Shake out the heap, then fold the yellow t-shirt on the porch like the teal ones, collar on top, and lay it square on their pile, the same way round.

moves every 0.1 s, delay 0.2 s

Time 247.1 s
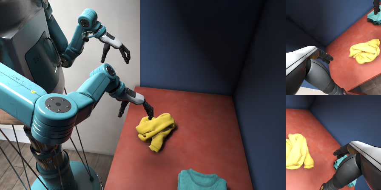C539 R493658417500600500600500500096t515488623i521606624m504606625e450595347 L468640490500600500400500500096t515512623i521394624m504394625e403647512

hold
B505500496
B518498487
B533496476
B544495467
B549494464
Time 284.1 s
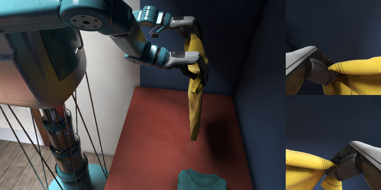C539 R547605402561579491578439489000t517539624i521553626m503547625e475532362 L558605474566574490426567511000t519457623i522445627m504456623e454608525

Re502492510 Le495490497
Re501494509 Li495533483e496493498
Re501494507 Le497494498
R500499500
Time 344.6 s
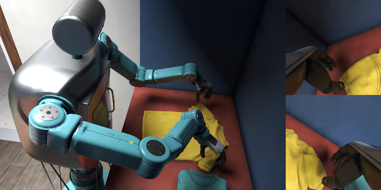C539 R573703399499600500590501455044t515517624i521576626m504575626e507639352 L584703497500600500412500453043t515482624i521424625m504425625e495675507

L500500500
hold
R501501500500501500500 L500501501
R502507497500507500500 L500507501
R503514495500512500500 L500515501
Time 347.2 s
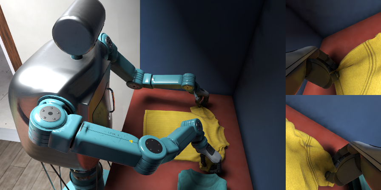C539 R573717398499600500583501444019t515531623i521564625m504566625e505646360 L583718497500600500413500451000t517456620i521441623m504441623e492678506

R497503501t500501501i500497500m500495500 L498501499t500489496
R497503502i500495500m500494500 L498501498t501485494i499516495m500506498
R497503502t499501501i500496500 L497501498t502478489i499520491m500509496
R497503502t499501501i500497500 Li499520492
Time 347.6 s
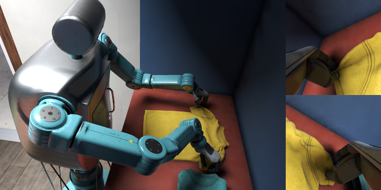C539 R572717398500600500583500444012t516535623i521561625m504561625e505646360 L582717497500600500413500451000t517457621i520441624m505443624e491679506

Rt500501500i500497499m500498499 Lt502480490i501519492m500508497
Rt501512495i499489496m500494497 Lt503481491i504518493m500507497
Rt503522490i499482493m500490496 L500502500t504477489i503520491m501508496
Rt504531484i499477489m501488494 Lt503473485i500524489m501509495
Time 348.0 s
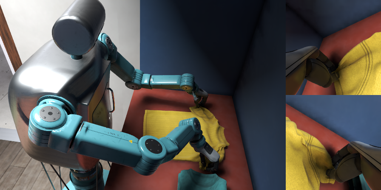C539 R571717399500600500583500444004t515538623i521557625m504557625e505646360 L581717497500600500413500451000t516457621i518442625m504444624e490679506

Rt505530484 L500502499t503472485m501509496
Rt505531483i498477488m501490495 Lt503472484i500525488
Rt505531483i499476488 Lt503471484m500509496
Rm500489495 Li499526488m500509496
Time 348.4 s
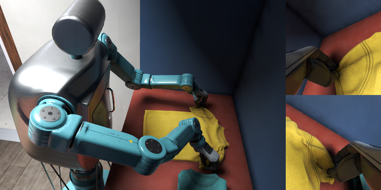C539 R571717399500600500583500444000t515541622i520555625m505552624e505646360 L581717497500600500413500450000t518457621i520442625m505446623e490679506

Rt505532483i498475488 Lt502470484
Rt505532482m500488494 Lt502470483m501508496
Ri498475487 Li499527487
Rt505533482 Lt503469483m501509496
hold
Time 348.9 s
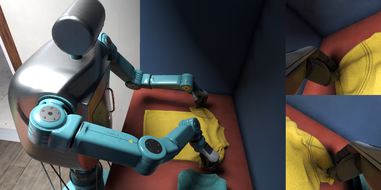C539 R571717399500600500583500444000t515541623i521554625m506552624e505646360 L581717496500600500413500451000t518456622i520442625m504448623e490679506

L500502500t502469482
L500497499500502500500i498528486m500510495
L500491497500504500500t502469482
L500483495500506500500
L501478493500508500500t502468482
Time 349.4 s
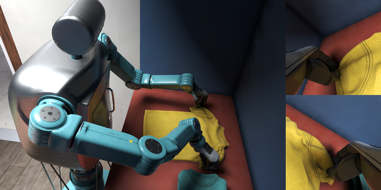C539 R571717399500600500583500444000t516541623i521554625m507552624e505646360 L581717496500600500413500451000t518456622i521442626m505449624e490679507

L501477490500509500500
L501478487500510500500
L500479484500511501500i497529486
L500481482500511501500
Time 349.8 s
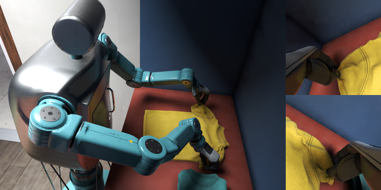C539 R571717399500600500583500444000t516541623i521554625m507552624e505646360 L581708493500600500408500461000t519456622i522442626m505450623e491677509

L500484480500511500500
L500487478500511499500t501468481
L500490478500511499500
L499492477499512498500
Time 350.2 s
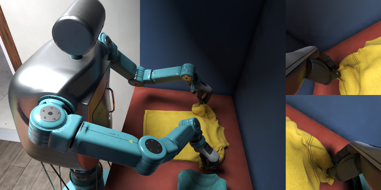C539 R571717399500600500583500444000t516541623i521554625m507552624e505646360 L581700486500600501403500477000t519456623i522442626m505451623e494676509

L499493476499512498500
L499495475500511498500
L500496478500509498500
L500499484500507498500
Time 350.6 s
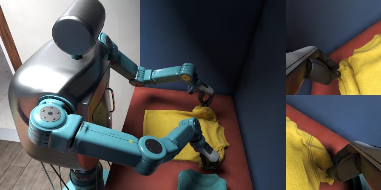C539 R571717399500600500583500444000t516541623i521554625m507552624e505646360 L580696476502600500400502493000t520456623i522442626m505451623e495675507

L500500492500504499500
hold
Lm500507496
hold
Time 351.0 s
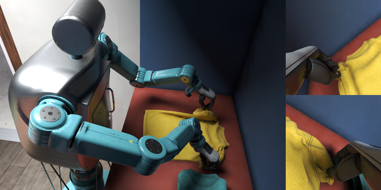C539 R571717399500600500583500444000t516541623i521554625m507552624e505646360 L580695469505600500400505504000t520456623i522442626m505452623e496675505

Li496529485
Lt501467481
L501501500
hold
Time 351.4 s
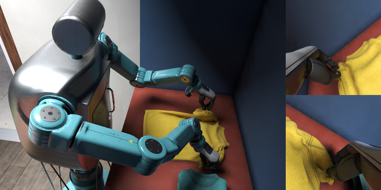C539 R571717399500600500583500444000t516541623i521554625m507552624e505646360 L580695469505600500400505504000t520456623i522442626m504454622e496675505

hold
Li496530485
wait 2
L500501496500503500500
L500502490500506500500
L500504484500508500500
L499506480500511500500
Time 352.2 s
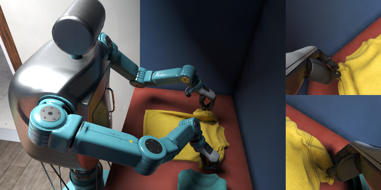C539 R571717399500600500583500444000t516541623i521554625m507552624e505646360 L580696468505600500400505507000t520455623i522442626m504454622e496675505

L499507479500512500500
L499508480499512500500
L500509481499512500500
L500509481500512500500m501505497
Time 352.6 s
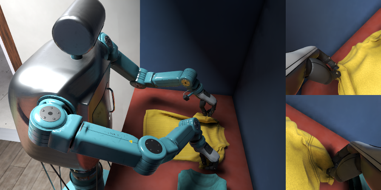C539 R571717399500600500583500444000t516541623i521554625m507552624e505646360 L580698461505600500402505520000t520455623i522442626m504454622e497675504

L500511482500512500500
L499513483500511500500
L499515485500511500500
L499516485499511500500
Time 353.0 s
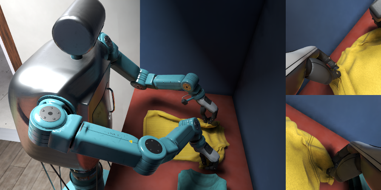C539 R571717399500600500583500444000t516541623i521554625m507552624e505646360 L580702452505600498408505539000t520455623i522442627m504454622e498675502

L500513488499509500500
L500510492500506500500
L500506496500503500500
hold
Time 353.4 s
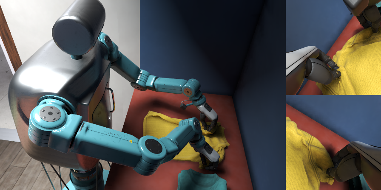C539 R571717399500600500583500444000t516541623i521554625m507552624e505646360 L579708446504600497414505551000t520455623i522442627m504454622e499675500

hold
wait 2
L501504502
L501508505
L500509507
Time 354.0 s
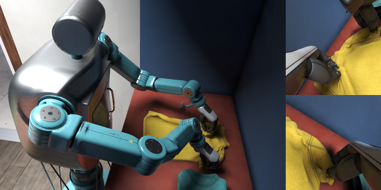C539 R571717399500600500583500444000t516541623i521554625m507552624e505646360 L579709445504600497415505553000t520455623i522442627m504454622e499676499

L500508507500501500500
L501508506
L501507505t501468481
Lt499477488i497524490m501501499
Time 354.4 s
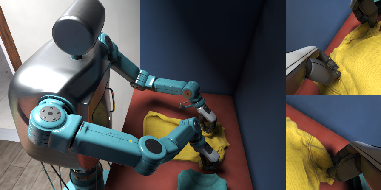C539 R571717399500600500583500444000t516541623i521554625m507552624e505646360 L579713448504600497416505554000t520455623i522442627m504454622e498676501

Lt497494497i498511496m500494502
Lt495507501i499502498m500489503
Lt495508502i499501499m499489504
Lt494509502i499501499m500491503
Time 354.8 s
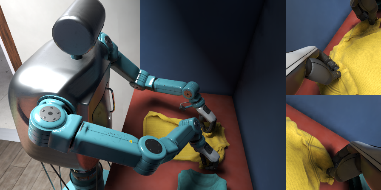C539 R571717399500600500583500444000t516541623i521554625m507552624e505646360 L580714449504600497416505554000t520456623i522442626m505452622e497676501

Lt496508501i499498500m500493502
Lt499504500i500497500m500496500
L500499500m500499499
Lt501500500
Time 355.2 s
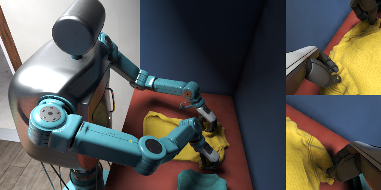C539 R571717399500600500583500444000t516541623i521554625m507552624e505646360 L580714449504600497416505554011t514466625i521442625m504439626e497676501

Lt501502500i500498500m500499500
Lt501503500i500497500m500497500
hold
hold
Lt500502500i500498500m500498500
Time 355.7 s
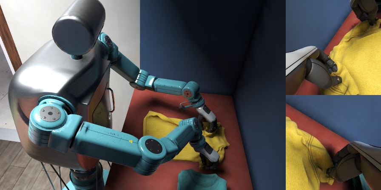C539 R571717399500600500583500444000t516541623i521554625m507552624e505646360 L580714449504600497416505554014t515468625i521439625m504439625e497676501

Lt500503500i500496500m500497500
Li500497500
L501499500
Lt500502500i500498500m500498500
Lt500503500i500497500m500497500
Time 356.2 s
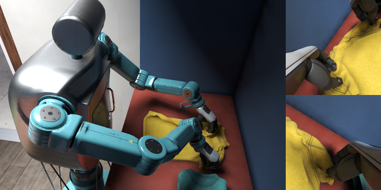C539 R571717399500600500583500444000t516541623i521554625m507552624e505646360 L580714449504600497416505554022t515471624i521435625m504435625e497676501

Lt500503500
L500500500
Lt500502500i500498500m500498500
Lt500503500i500498500m500498500
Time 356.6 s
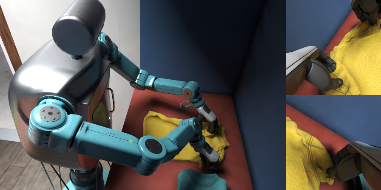C539 R571717399500600500583500444000t516541623i521554625m507552624e505646360 L580713449504600497416505554029t515475624i521431625m504431625e497676501

Li500498500m500498500
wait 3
L500491500t500501500i500498500m500499500
L500482500t500502500m500498500
L501476502500499500500t500503500i500497500m500497500
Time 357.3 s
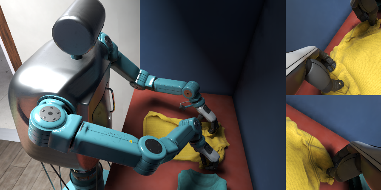C539 R571717399500600500583500444000t516541623i521554625m507552624e505646360 L580713449504600497416505554034t515478624i521429625m504429625e497676502

L500474504501498501500
L499475508501498501500
L498478513500497501500m500499500
L496482521500496502500
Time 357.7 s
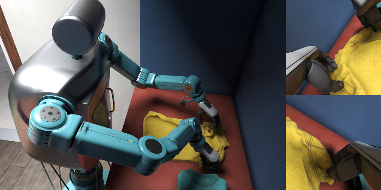C539 R571717399500600500583500444000t516541623i521554625m507552624e505646360 L580704450504600498415505552039t514480624i521426625m504426625e499674503

L494483527501496502500
L492485532501496502500
L490488537501496502500t501501500i500499500
L489491543501496501500
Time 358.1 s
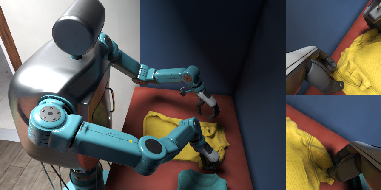C539 R571717399500600500583500444000t516541623i521554625m507552624e505646360 L578695458502600498412503548040t514481624i521426625m504425625e499672508

L488493547501497501500
L490496541501497501500
L493498531
L496499517500499501500
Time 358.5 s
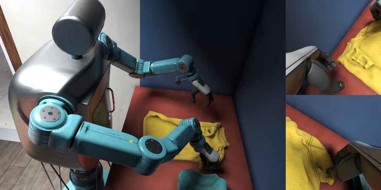C539 R571717399500600500583500444000t516541623i521554625m507552624e505646360 L573691476501600500410501543041t515481624i521425625m504425625e493669520

hold
hold
hold
hold
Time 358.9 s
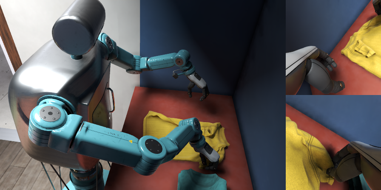C539 R571717399500600500583500444000t516541623i521554625m507552624e505646360 L570690485500600500409500541042t515481624i521425625m504425625e489668526

hold
Le500506493
Le500512484
Le500515479
Le500512482
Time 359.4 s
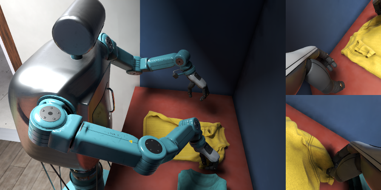C539 R571717399500600500583500444000t516541623i521554625m507552624e505646360 L571690484500600500409500541042t515481624i521425625m504425625e490669525

hold
hold
R500497501500499500500
R501491502500496500500
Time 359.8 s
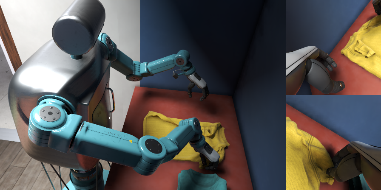C539 R571717399500600500583500444000t516541623i521554625m507552624e505646360 L570690484500600500409500541042t515481624i521425625m504425625e489674518

R504482503500494500500
R505477505500492500500 L500500500
R506476509500490500500e503490495
R506477512500488500500
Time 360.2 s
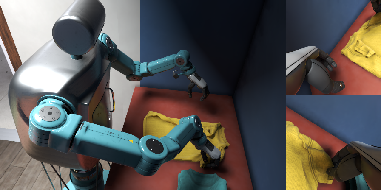C539 R572712400500600500586500449000t516541623i521554625m507552624e506644358 L571690484500600500409500541042t515481624i521425625m504425625e489674518

R506479516500487500500
R506481519500487500500
R504484521500487499500
R503487522500487497500
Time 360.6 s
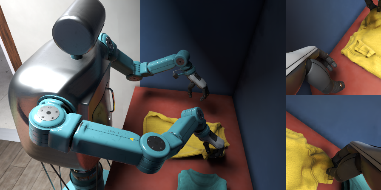C539 R575702406500600500594500465000t516541623i521554625m507552624e507639357 L571690484500600500409500541042t515481624i521425625m504425625e489673518

R503490524500487496500
R502492526499487496500
R502494527499487496500
R501497526500486495500
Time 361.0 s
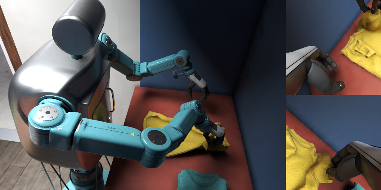C539 R576697416504600500599496484000t516541623i521554625m507551624e508636360 L571690484500600500409500541042t515481624i521425625m504425625e489673518

R501502524501485496500
R500506523501485496500
R500510522501484496500
R500512522501484496500e496514507
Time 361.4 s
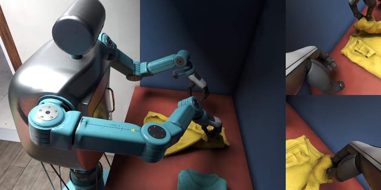C539 R577696425510600500600490502000t516541623i521554625m507551624e509636364 L571690484500600500409500541042t515481624i521425625m504425625e489673518

R501515520501484497500e494519508
R501517518501485497500e495516509
R501515514501488497500e497511508
R500512510501491498500
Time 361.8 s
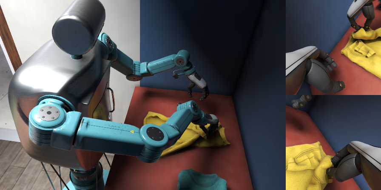C539 R577702436514599505595485528000t517541623i521554625m507551624e507641367 L571690484500600500409500541042t515481624i521425625m504425625e489673518

R500507505
R500502502500498500500
hold
R500500500
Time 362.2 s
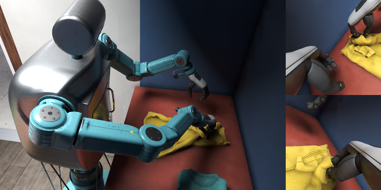C539 R578707439516598507591483538000t517541623i521554625m507551624e506644370 L571690484500600500409500541042t515481624i521425625m504425625e489674518

hold
hold
hold
R500501500
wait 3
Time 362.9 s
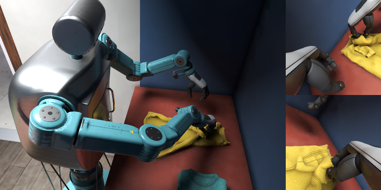C539 R577707439516599507591483538000t517541623i521554625m507551624e506644370 L571690484500600500409500541042t515481624i521425625m504425625e489674518

R500495498500501501500
R500490497499503502500
R500485495499504502500
R499482494499505503500
R500481491499506503500
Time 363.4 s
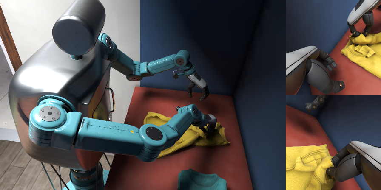C539 R577705439515599506592484537000t517541623i521554625m507551624e506643369 L571690484500600500409500541042t515481624i521425625m504425625e489674518

R500482491498506503500
R499484491496507503500
R499485491493507502500
R499486491491508501500
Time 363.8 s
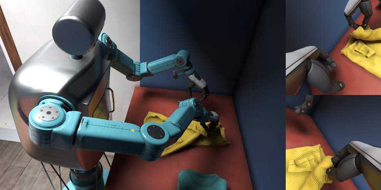C539 R577697435511599503595488529000t517541623i521554625m507551624e508638367 L571690484500600500409500541042t515481624i521425625m504425625e489674518

R499488490490508501500
R499491491491507501500
R499494493493505501500
R499497496496503501500
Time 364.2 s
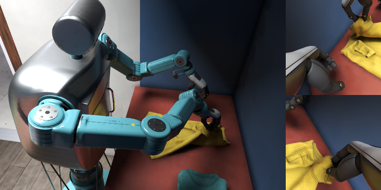C539 R577691431509599490598493519000t517541623i521554625m507551624e509633369 L571690484500600500409500541042t515481624i521425625m504425625e489674518

R500499499
hold
hold
hold
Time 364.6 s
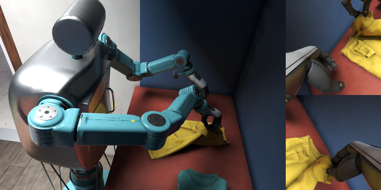C539 R576690429507598484599495514000t516541623i521554625m507551624e509631372 L571690484500600500409500541042t515481624i521425625m504425625e489674518

R498502497499502500500
R497504493499504500500
R495507489499506500500
R494509486498508501500
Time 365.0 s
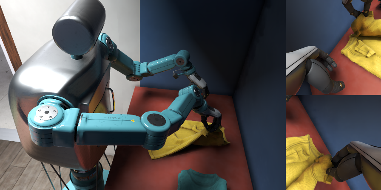C539 R576690428507598483599496512000t516541623i521554625m507551624e509631372 L571690484500600500409500541042t515481624i521425625m504425625e489674518

R493511486498509501500
R493512487498510501500
R493513488497510502500
R494513490496509503500
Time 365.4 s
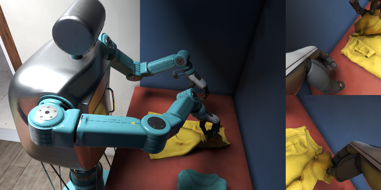C539 R573694422504598480600496500000t516541623i521554625m507551624e509633370 L571690484500600500409500541042t515481624i521425625m504425625e489674518

R495511492496507503500
R496509495497505502500
hold
R499501499
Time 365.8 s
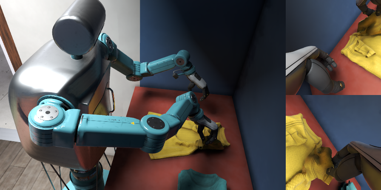C539 R571699418497597475599500489000t516541623i521554625m507551624e508635372 L571690484500600500409500541042t515481624i521425625m504425625e489674518

R500500499
hold
hold
hold
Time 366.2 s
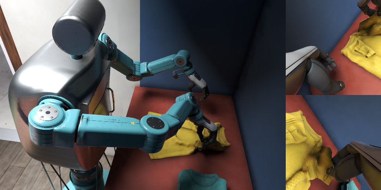C539 R570700417497597474599500487000t516541623i521554625m507551624e508636372 L571690484500600500409500541042t515481624i521425625m504425625e489674518

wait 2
R501500497501501500500
R503501492502503500500
R505502487504504500500
R505504484505505499500
R505505482505506499500
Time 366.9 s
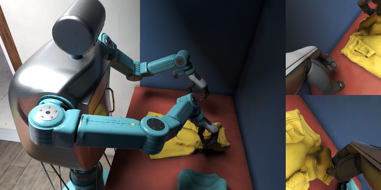C539 R571700415496597477599500485000t516541623i521554625m507551624e508636371 L571690484500600500409500541042t515481624i521425625m504425625e489674518

R505505483505506499500
R504506484506505499500
R503507483506505499500e497508481
R503508483506505498500
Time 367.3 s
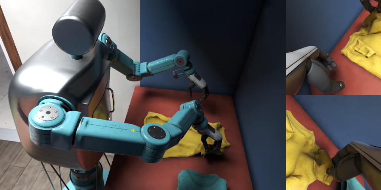C539 R573702408496599484597500477000t516541623i521554625m507551624e508637365 L571690484500600500409500541042t515481624i521425625m504425625e489674518

R503509484506505498500
R502511485506505498500
R502512486505504498500
R502510488504504498500
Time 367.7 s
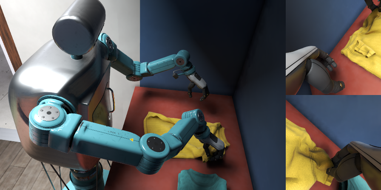C539 R574705402497600493596500471000t516541623i521554625m507551624e507640357 L571690484500600500409500541042t515481624i521425625m504425625e489674518

R501507492503503499500
R500504496
R500501499501500500500
hold
